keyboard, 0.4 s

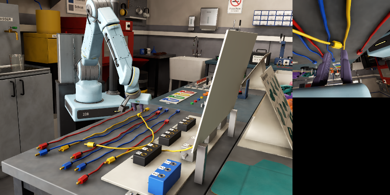R -31 349 1178, 16 86 48, -95 1 32, 22. Camera 393, 1 24 97, 100 -4 0

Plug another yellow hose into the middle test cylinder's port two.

> d5 r3 s3 k9 q22 j1
